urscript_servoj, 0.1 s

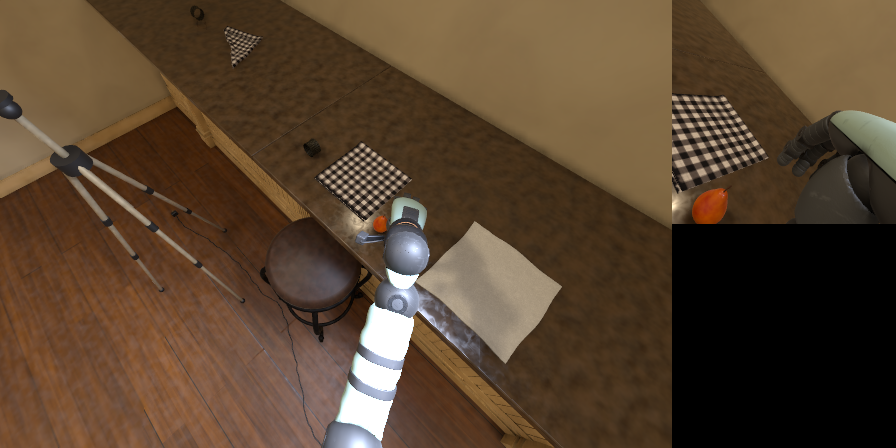R joints 11 20 99 -6 -68 4, 616 -86 363, 23 -3 -97, 96 -13 23, 76, tips 15 2 125, 25 93 126, 5 93 126, -15 93 122, -37 92 108. Torso joints 551. Base. Head 9 62. Camera 264 10 978, 47 7 -88, 15 -99 0
servoj([0.1893, 0.3453, 1.7284, -0.1070, -1.1933, 0.0678])
rq_move(52)
set_thumb([0.015, 0.002, 0.125])
set_index([0.025, 0.093, 0.126])
set_middle([0.005, 0.093, 0.126])
set_ring([-0.015, 0.093, 0.122])
set_little([-0.037, 0.092, 0.108])
set_torso([0.551])
set_base([0.000, 0.000, 0.0000])
set_head([0.1516, 1.0801])

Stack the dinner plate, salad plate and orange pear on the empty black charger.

servoj([0.1801, 0.3747, 1.6438, -0.0965, -1.1523, 0.0564])
set_middle([0.005, 0.094, 0.126])
set_little([-0.037, 0.091, 0.108])
set_head([0.1541, 1.0792])
